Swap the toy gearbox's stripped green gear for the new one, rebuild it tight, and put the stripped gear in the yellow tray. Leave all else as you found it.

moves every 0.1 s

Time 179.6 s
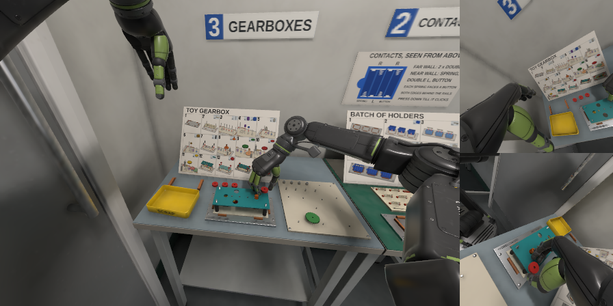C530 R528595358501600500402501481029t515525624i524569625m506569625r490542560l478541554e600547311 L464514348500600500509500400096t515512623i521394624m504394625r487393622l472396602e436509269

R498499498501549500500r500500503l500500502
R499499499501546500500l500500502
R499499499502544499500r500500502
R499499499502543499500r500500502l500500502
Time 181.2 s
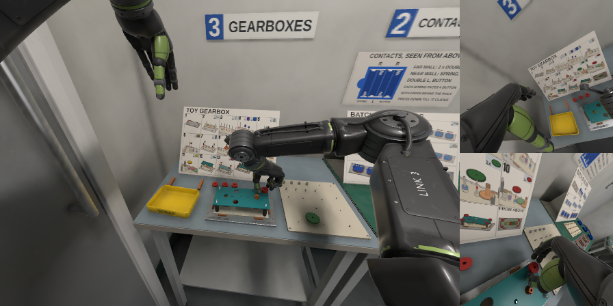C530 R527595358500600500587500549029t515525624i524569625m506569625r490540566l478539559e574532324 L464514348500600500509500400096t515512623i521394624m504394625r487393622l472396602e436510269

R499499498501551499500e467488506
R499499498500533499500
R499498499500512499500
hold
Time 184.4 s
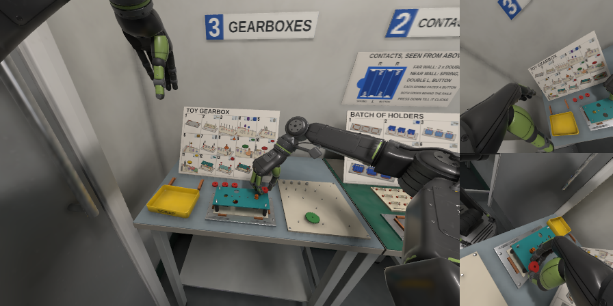C530 R528595359500600501408501461016t515530624i524561625m506561625r490543556l478542551e597550315 L464514348500600500509500400096t515512623i521394624m504394625r487393622l472396602e436510269

R499500500498445500500
R499499500498445500500e453493528
R499499499498446500500
R499498499498449499500
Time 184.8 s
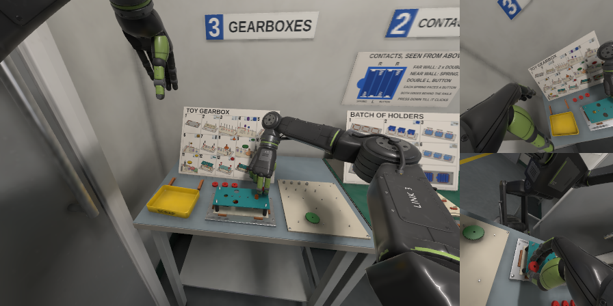C530 R528595358499600501466501406016t516530624i524562625m506562625r490543556l478542551e580548326 L464514348500600500509500400096t515512623i521394624m504394625r487393622l472396602e436510269

R499498499498454499500e466491512
R499498499498470499500
R499498499
hold
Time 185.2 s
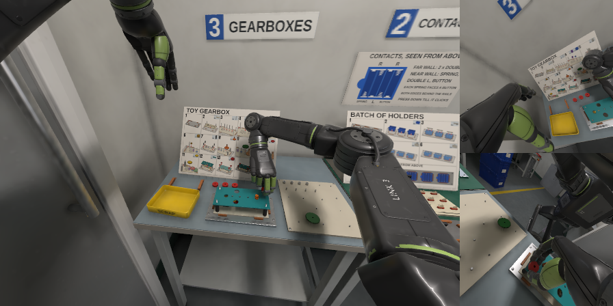C530 R528596358500600500510500401016t516530624i524562625m506562625r490543556l478542551e571545329 L464514348500600500509500400096t515512623i521394624m504394625r487393622l472396602e436510269

hold
R499499499500506500500t500510497i499495498m500496498
R499499499501516500500t500501500i500499500m500499500
R499499498501531499500t500498500i500502500m500502500e518500493
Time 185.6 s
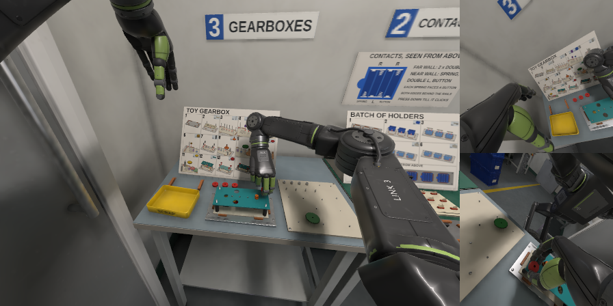C530 R528596358500600500499500400018t515530624i524563625m506563625r490543556l478542551e572545328 L464514348500600500509500400096t515512623i521394624m504394625r487393622l472396602e436510269

R499499498501545499500t500496500i500504500m500503500
R499499498501552500500t500495500i500507500m500506500r500499502l500499501
R499498498501553500500t500495500r500498504l501498503e542503478
R499498497501553500500t500498500r500499503l500498506
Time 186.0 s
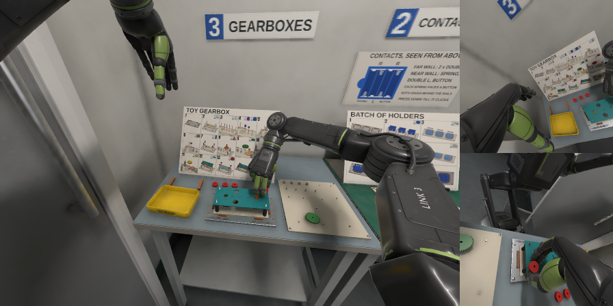C530 R527595358501600500432501426029t515525624i524569626m506568625r490542558l478541552e587546321 L464514347500600500509500400096t515512623i521394624m504394625r487393622l472396602e436510268

R499499497501552500500r500499506l500500504
R499499498501553500500i500499500l500500502e538506470
R499499498501553499500r500499505l500500502
R498499498501549499500r500500502
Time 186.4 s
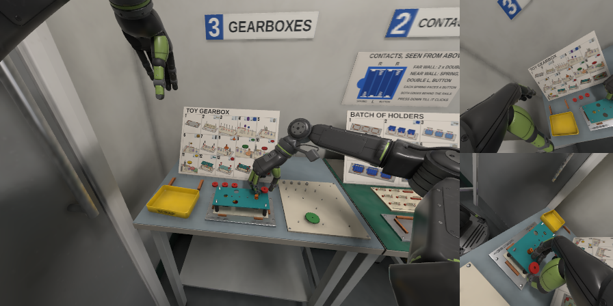C530 R527595358501600500401501487030t515524624i524569626m506569625r490541563l478540556e603548309 L464514348500600500509500400096t515512623i521394624m504394625r487393622l472396602e435510269

R498499499502546500500r500500502
R499499499502544500500m501500500l501500501
R500499499501543499500
R500499499501543499500e502496496
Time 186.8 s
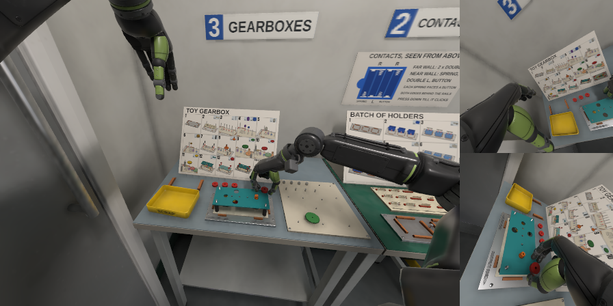C530 R527595358500600500419500559030t515524624i524569626m506569625r490540566l479540558e609551302 L464514348500600500509500400096t515512623i521394624m504394625r487393622l472396602e435510269

R500499500501544499500i499501500l500499501
R500498500501545499500e490495511
R499498500502548499500i500501500
R500498500502551499500
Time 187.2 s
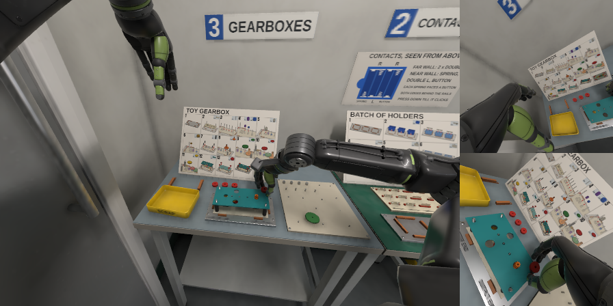C530 R527595358500600500473500596030t515524624i523569626m507569625r490540566l478539559e606548306 L464514348500600500509500400096t515512623i521394624m504394625r487393622l472396602e435510269

R500497500502553499500
R500498499501554499500
R500498499501553499500e455479528
R500498499501553498500
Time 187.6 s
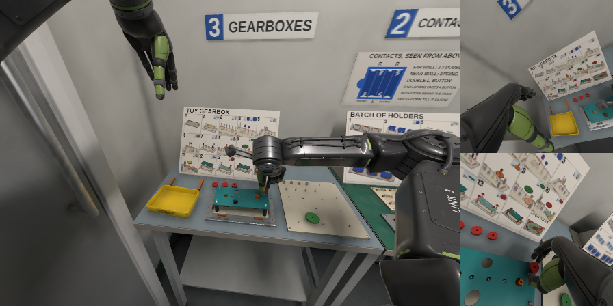C530 R527595358499600500541500591030t515524624i524570626m507569625r490540566l478539559e590540318 L464514348500600500509500400096t515512623i521394624m504394625r487393622l472396602e435510269

R500498499500553498500e454480519
R499500498500553499500e455478513
R499499499501554499500e459480509
R500499498500552499500e464488508
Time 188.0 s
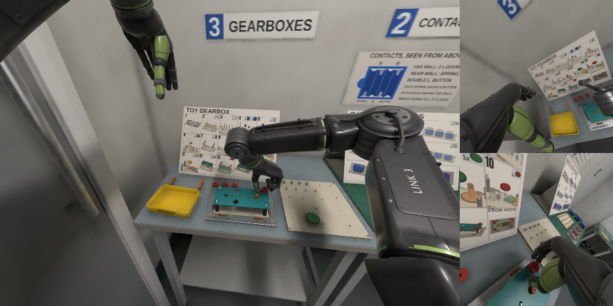C530 R527595358499600501597500524030t515524624i524570626m507569625r490540566l478539559e571531324 L464514348500600500509500400096t515512623i521394624m504394625r487393622l472396602e436509269

R500498498500537499500e476491504
R499499499
R499499499500503500500
hold
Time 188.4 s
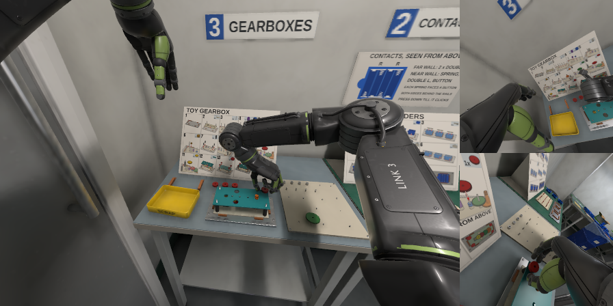C530 R527595358500600500600500491030t515524624i524570626m507569625r490540566l478539559e565529325 L464514348500600500509500400096t515512623i521394624m504394625r487393622l472396602e436510269

Rt500501500i500497500m500498500
Rt500504500i500494500m500495500
R500498499i500494500
R500498499500498500500t500504500i500494500m500495500
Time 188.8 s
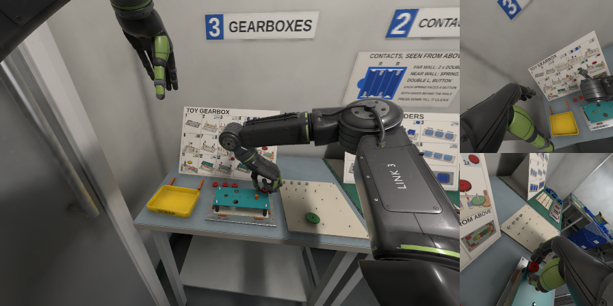C530 R527595358500600500600500491023t515527624i524565626m507565625r490540566l478539559e565529325 L464514348500600500509500400096t515512623i521394624m504394625r487393622l472396602e436510269

R500499499500497500500t500503500i500497500
R500499499500495500500t500503501m500499500
R499499498500492500500t500504499i499497499m499497499
R499499498500483500500t501511497i499493498m499494498r500500497l501501498
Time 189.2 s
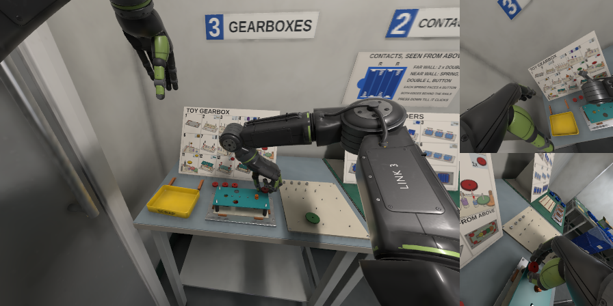C530 R527595358500600500600500499019t516529625i524563626m506564626r490540566l478539559e566529325 L464514348500600500509500400096t515512623i521394624m504394625r487393622l472396602e436510269

R500499499500471500500t501517494i498490497m499491496
R500499499499460501500t500515495r500500497l501501497e523495490
R500500498499451501500t500511497i499493498m500495498r500500497
R500500498499447501500t500513496i499492497m500494498r500500497l500500498
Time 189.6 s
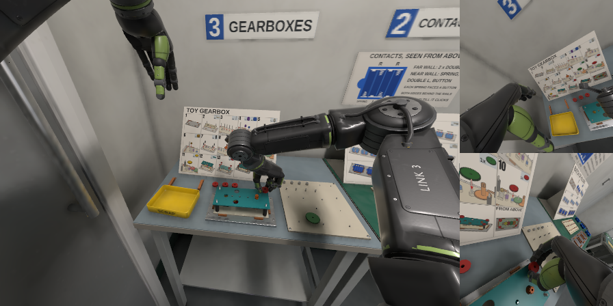C530 R527595358500600500584500554017t516530624i524561626m506562625r490540562l479540556e576527321 L464514348500600500509500400096t515512623i521394624m504394625r487393622l472396602e436510269

R499501497499446501500t500515495r500500497l500500498
R499501497499446501500t500516495i498491497m500493497r500500497l500500498e552532480
R499501497499446501500l500501498
R500502498499447500500r500501497l500501498
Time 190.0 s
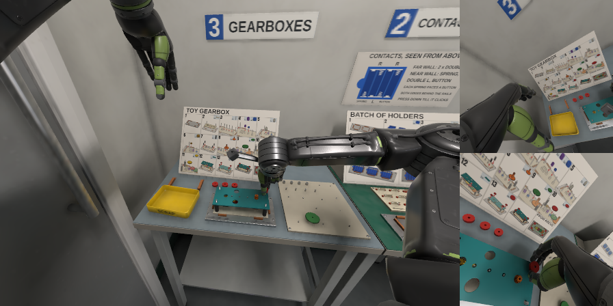C530 R527595358500600500519500598017t516530624i523562625m506562625r490540559l479540554e596538313 L464514348500600500509500400096t515512623i521394624m504394625r487393622l472396602e436510269

R499502498498448500500l500501498
R499502498498451501500
R500502498498455502500i499491497r499501499l500501499
R500502498498457501500
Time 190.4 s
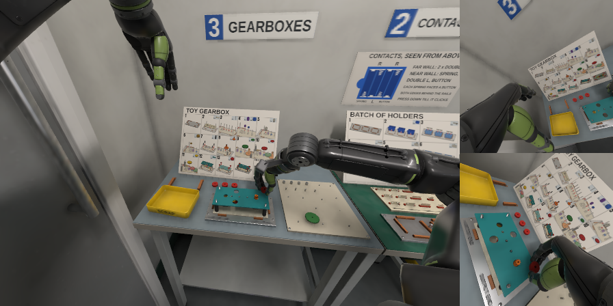C530 R527595358501600501448500585017t515530624i523561625m506562625r490541557l478541552e608549303 L464514348500600500509500400096t515512623i521394624m504394625r487393622l472396602e435510269

R500502498498458501500
R500502498498458501500r500502499
R500502498498457501500
R500502498498456501500e488501515
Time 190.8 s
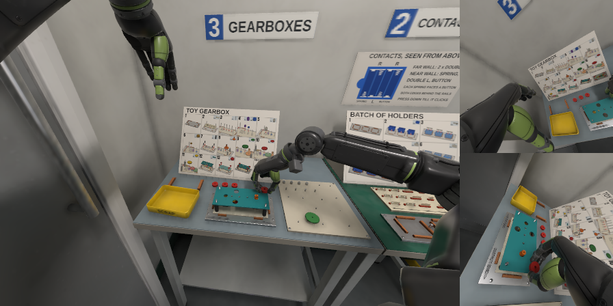C530 R528595358501600501411500546017t515530624i524561625m506562624r490543556l478542551e609551303 L464514348500600500509500400096t515512623i521394624m504394625r487393622l472396602e435510269

R500501499497455501500e483505521
R500501499497451501500
R500501499498447501500
R500500499498445501500e461493532
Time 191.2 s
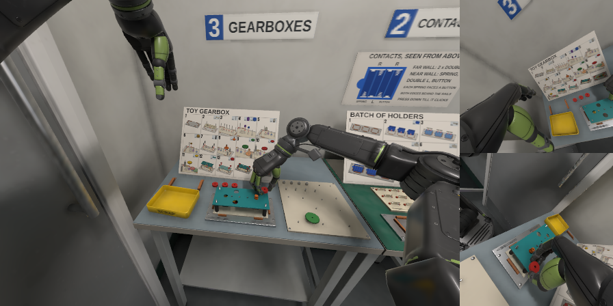C530 R528595358500600501403500477017t515530624i524561625m506562624r490543556l478542551e599551314 L464514348500600500509500400096t515512623i521394624m504394625r487393622l472396602e435510269

R500499500498445500500
R499499500498445500500e454492528
R499499500498446500500
R499498500498448500500t500517495m500494498
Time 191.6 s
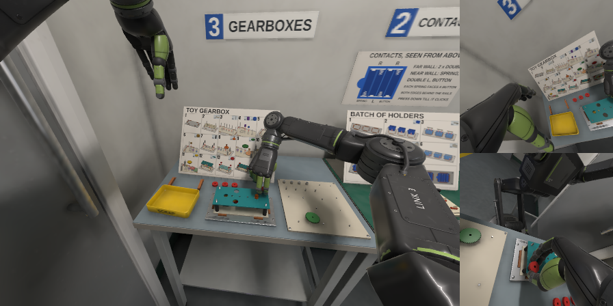C530 R528595358499600501460501408017t515530624i524561625m506562625r490543556l478542551e581548325 L464514348500600500509500400096t515512623i521394624m504394625r487393622l472396602e436509269

R499498499498451499500e463491514
R499498499499465499500
R499498499499484499500
hold
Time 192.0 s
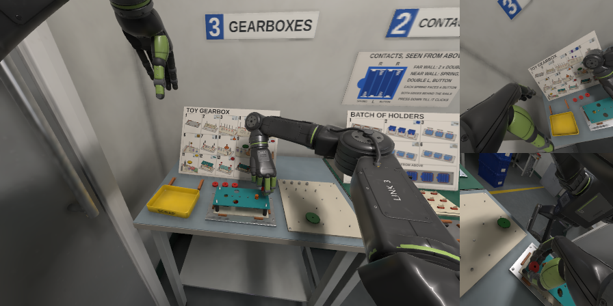C530 R528595358500600501509501400017t515530624i524562625m506562625r490543556l478542551e571545328 L464514348500600500509500400096t515512623i521394624m504394625r487393622l472396602e436509269

Rt499510497i499493498m501495498
hold
R499499499500504500500t500505499i499497499m500498499
R499499499500511500500t501500500i499500500m499500500
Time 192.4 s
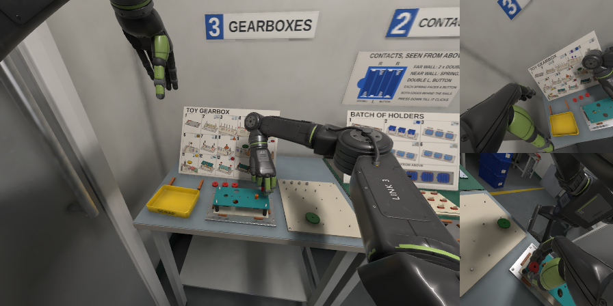C530 R528595358500600500508500400018t514530624i524562625m507563625r490543556l478542551e571544329 L464514348500600500509500400096t515512623i521394624m504394625r487393622l472396602e436509269

R499499498501525500500t501498500i500502500m499502500e513499496
R499499498501540499500t501496500i500504500m499504500
R499499498501549499500t500496500i500504500m500504500
R499499498501553500500e541504480
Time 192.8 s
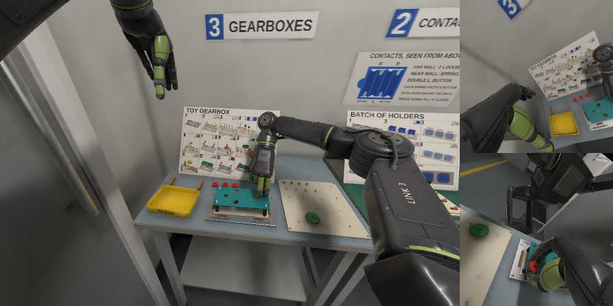C530 R528595358501600500465500406024t515527624i524565625m505566625r490543556l478542551e581545325 L464514348500600500509500400096t515512623i521394624m504394625r487393622l472396602e436510269

R499498497501553500500t500499500i500503500m500502500r500498502l500498502
R499498497501553500500m500502500
R499498498502553499500i500502500r500498503l501498503e540505470
R499499499502553499500r500499506l501498503
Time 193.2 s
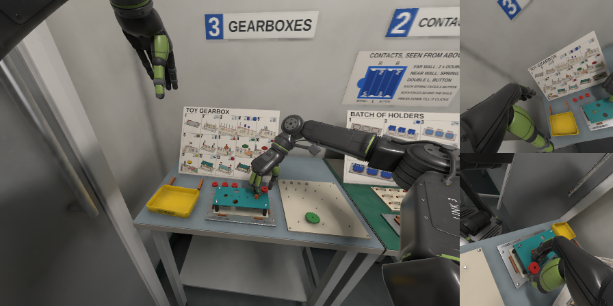C530 R527595358501600500405501469029t515525624i524569625m506569625r490541558l478540553e598547313 L464514347500600500509500400096t515512623i521394624m504394625r487393622l472396602e435509269

R498500498501551500500l501499505
R499500498501548500500r500499503
R499499499502545499500r500500502l500501503
R499499499502543499500r500500502l500500501
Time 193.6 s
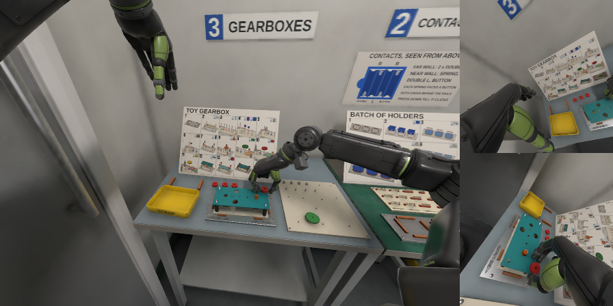C530 R527595358500600500405501532029t515525624i524569625m506569625r490540563l479539558e608551304 L464514348500600500509500400096t515512623i521394624m504394625r487393622l472396602e435510269

R499499499501543500500t500499500r500500502l500500501e505499493
R500499500501544500500
R500498500501544499500r500500501
R500498500501546499500e486496516
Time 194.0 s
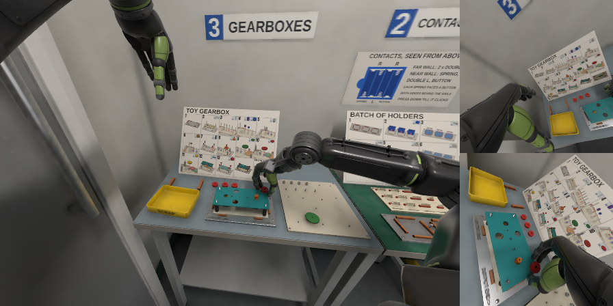C530 R527595358500600500451500587030t515524624i524569625m506569625r490540565l478539559e608549303 L464514348500600500509500400096t515512623i521394624m504394625r487393622l472396602e435510269

R500498500502550499500
R500498500502552499500
R499497500501553499500e461476530
R500498499501554498500
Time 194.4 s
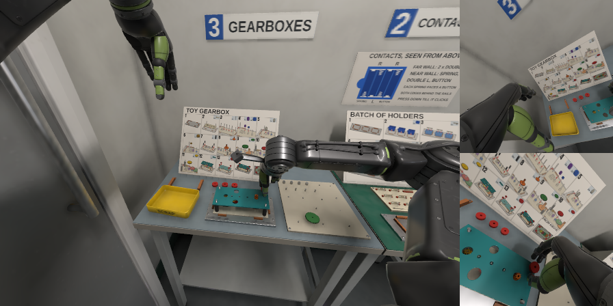C530 R527595358499600500524500597030t515524624i524569625m506569625r490540566l478539559e596543314 L464514348500600500509500400096t515512623i521394624m504394625r487393622l472396602e436510269

R500497499501554498500e453478526
R500498499500553498500e454480521
R500498499500553498500e456480516
R500499498500553498500e458479511
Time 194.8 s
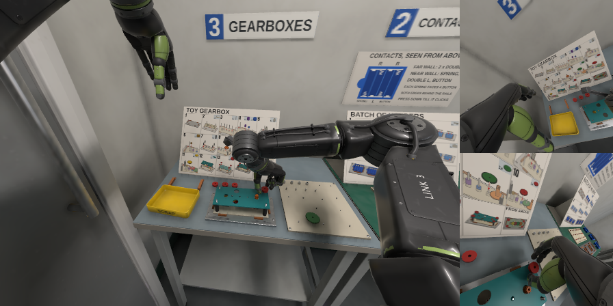C530 R527595358499600500586501550030t515524624i524569625m506569625r490540566l478539559e577534323 L464514348500600500509500400096t515512623i521394624m504394625r487393622l472396602e436510269

R500499498501553499500e463485508
R499499498501545499500e471490505
R499499499500524499500
hold
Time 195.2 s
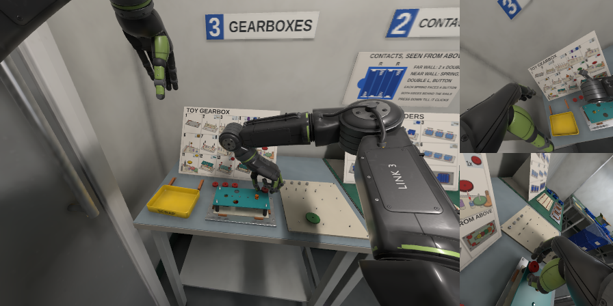C530 R527595358500600500600500491030t515524624i524569625m506569625r490540566l478539559e565529325 L464514348500600500509500400096t515512623i521394624m504394625r487393622l472396602e436510269

R500499498500500500500
hold
hold
Rt500504500i500495500m501495500
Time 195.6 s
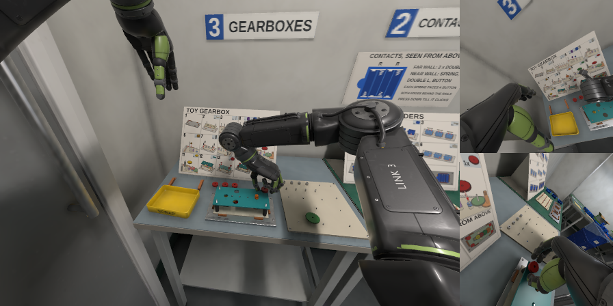C530 R527595358500600500600500491030t515524624i524569626m506569625r490540566l478539559e565529325 L464514348500600500509500400096t515512623i521394624m504394625r487393622l472396602e436510269

hold
R500499499500498500500i500494500m500495500
R500499499500497500500t500503500i500496500m500496500
R500499499500494500500t500503500
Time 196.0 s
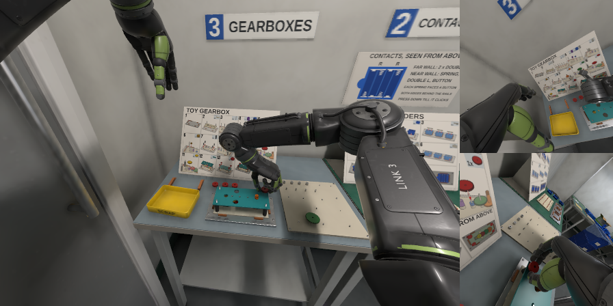C530 R527595358500600500600500494020t515528624i524563626m506564625r490540566l478539559e566529325 L464514348500600500509500400096t515512623i521394624m504394625r487393622l472396602e436510269

R499499499500490500500t500501501m500500499
R499499498500479500500t501505499i499496499m500497499e509495495
R500499498500468501500t501512496i499493497m499494497r500500497l501501498
R500499499499457501500t501517494i498490497m499491497
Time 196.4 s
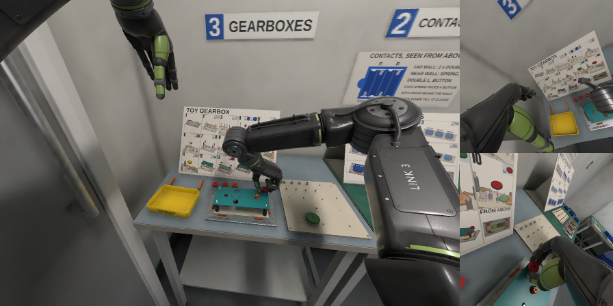C530 R528595358500600500595500532017t516530624i524562625m506562624r490540564l479540558e570528323 L464514348500600500509500400096t515512623i521394624m504394625r487393622l472396602e436510269

R500499499499449501500r500500497l501500497e534502487
R500500498499446501500t500515496m500493498r500500497l500500498
R499500497499446501500t500517495i499490497l500500498e548522482
R499501497499446501500r500500497l500500498e552536479
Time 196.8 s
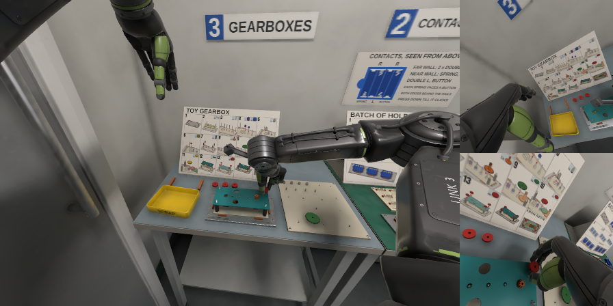C530 R527595358500600500542500591017t515530624i524561625m506562625r490540561l479540555e588532317 L464514348500600500509500400096t515512623i521394624m504394625r487393622l472396602e436510269

R499501498499446501500r500500497l501501498
R499501498498447500500m500492497l500501498
R499502498498449500500
R499502498498453501500r500501498l500500498
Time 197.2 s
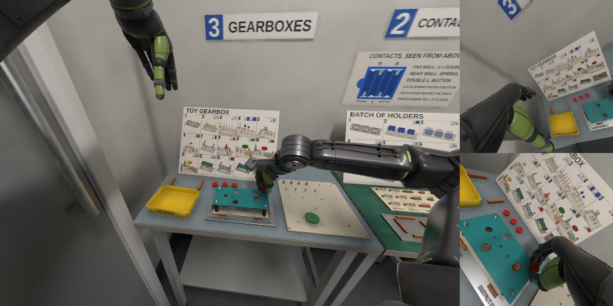C530 R527595358501600500466500594016t514530624i524560625m506562625r490540558l478541553e605546306 L464514348500600500509500400096t515512623i521394624m504394625r487393622l472396602e435510269

R500502497498456502500
R500502498498457502500
R500503498498458501500r499501499l500501499
R500502498498458501500
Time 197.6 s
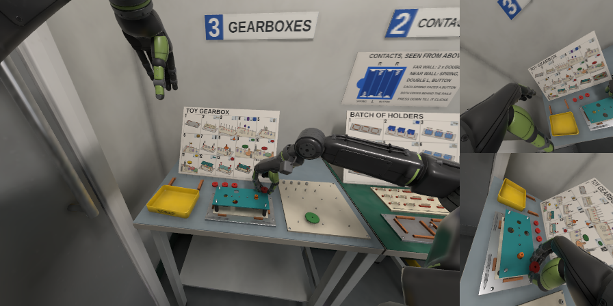C530 R528595358501600501417500555016t514530624i524560625m506562625r490541556l478541551e610551302 L464514348500600500509500400096t515512623i521394624m504394625r487393622l472396602e435510269

R500502498498457501500
R500502499498455501500t503517494i498492497m500493497r500502499e487503517
R500501499497453501500
R500501499497450501500
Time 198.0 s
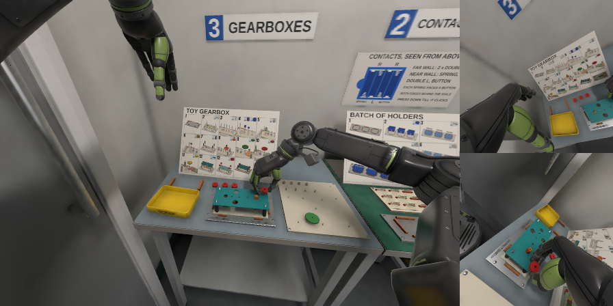C530 R528595358500600501400500490016t515530624i524561625m506561624r490543556l478542551e604552308 L464515348500600500509500400096t515512623i521394624m504394625r487393622l472396602e435510269

R500499499498447501500
R500498499498445500500
R499498499498445500500e455493531
R499498499498445500500
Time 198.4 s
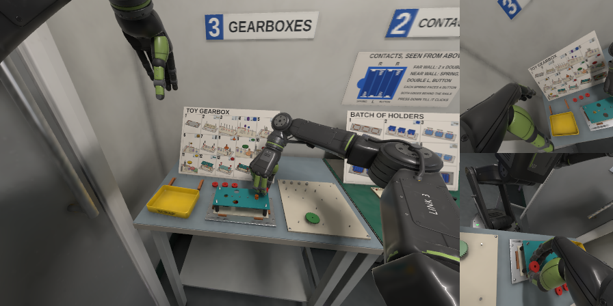C530 R528595358499600502439501421016t515530623i524561625m506562625r490543556l478542551e589549321 L464514348500600500509500400096t515512623i521394624m504394625r487393622l472396602e435509269

R499496499498446500500e455493523
R499496499498449499500e460492517
R499496499498454499500e465485511
R499497499498471499500t501516496i498490497e477485505
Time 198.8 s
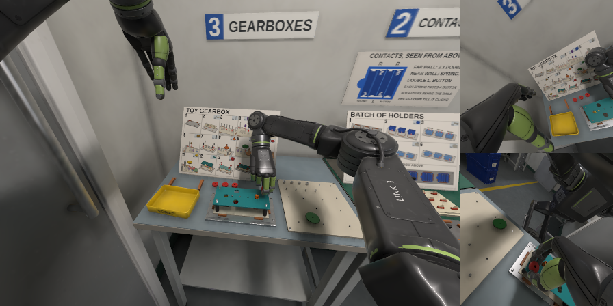C530 R528595358499600501501501400016t515530623i524561625m506562625r490543556l478542551e573545328 L464514348500600500510500400096t515512623i521394624m504394625r487393622l472396602e436510269

R499497499499489499500
Rt500514496i498491497m500494498
Rt500511497i499493498m500495499
hold
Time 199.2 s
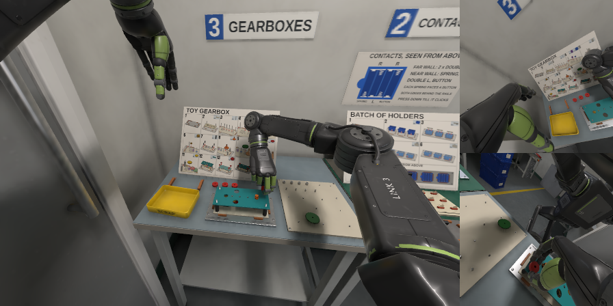C530 R528595358500600500510500401017t514530624i524561625m506563625r490543556l478542551e570543328 L464514348500600500509500400096t515512623i521394624m504394625r487393622l472396602e436510269

R499494498
R499489498500501500500
R500488499500508500500e501492498
R500490500500516500500e506494496
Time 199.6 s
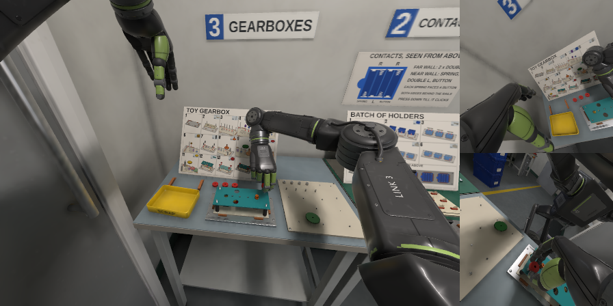C530 R528591358500600500502500400017t514530624i524561625m506563626r490543556l478542551e570541328 L464514348500600500509500400096t515512623i521394624m504394625r487393622l472396602e436510269

R501492503501524500500e510497496
R503493506501531500500
R504494507501537500500
R503495506501541500500
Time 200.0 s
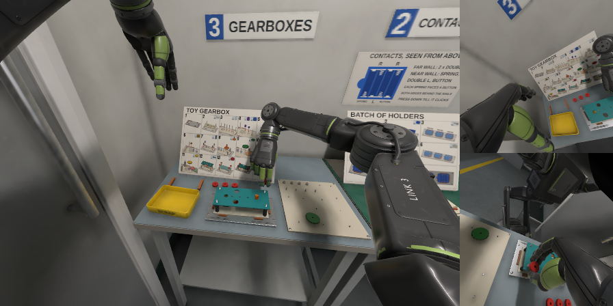C530 R529589361500600500454500411017t514530624i524561625m506563626r490543556l478542551e577541325 L464514348500600500509500400096t515512623i521394624m504394625r487393622l472396602e436510268

R503497507501544499500t502512496m500494497e529501486
R504498509501545499500t502514496i498491497m500493497e529501485
R504499511501545500500t503516495m500492496e530502482
R505500512501545500500t502517495i498490497e530503480
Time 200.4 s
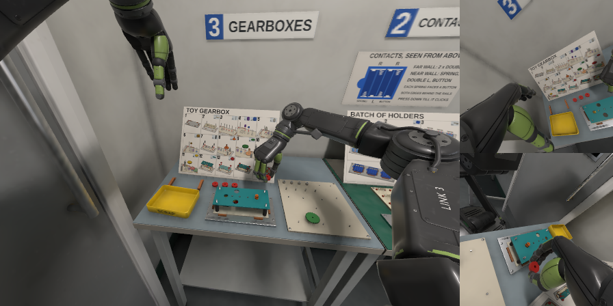C530 R531588367500600500408500460017t515530624i524561625m506562625r490543556l478542551e590541318 L464514348500600500509500400096t515512623i521394624m504394625r487393622l472396602e435509269

R505501512501545500500m500492497e529504479
R504502511501546499500
R504504509501546499500
R503506508502545499500
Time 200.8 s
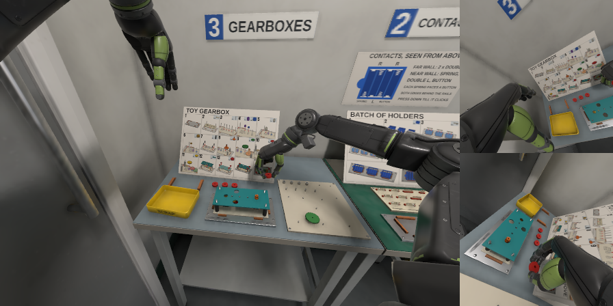C530 R533590372500600499404500527017t514530624i524561626m506562625r490543556l478542551e601543310 L464514348500600500509500400096t515512623i521394624m504394625r487393622l472396602e435510269

R502508507502544499500
R502508505501544499500
R502509503501543499500e507508494
R501509502502542499500e502511500
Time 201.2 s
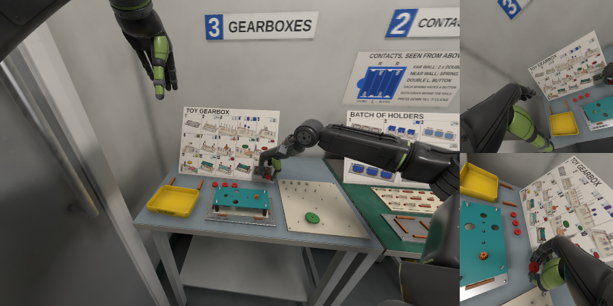C530 R534594374500600500439500579017t514530624i524561626m506562625r490543556l478542551e606546305 L464514348500600500509500400096t515512623i521394624m504394625r487393622l472396602e435510269

R501510502501543499500e497510506
R501510502501543499500e489500512
R500513501501535499500
R500515499501522499500
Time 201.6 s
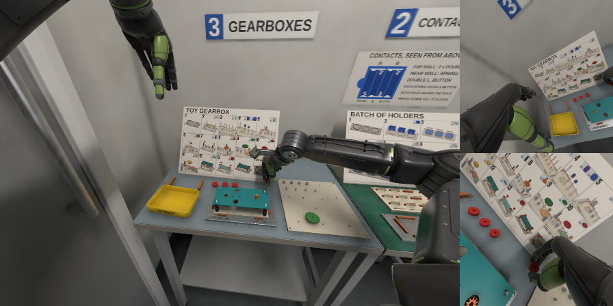C530 R534599375499600500490500599017t514530624i524561626m506562625r490543556l478542551e603547309 L464514348500600500509500400096t515512623i521394624m504394625r487393622l472396602e436510269

R500517498501511499500
R500518499t502514496i499492497m500494498
R500515499t502512497i499493498m500495498
R500510499
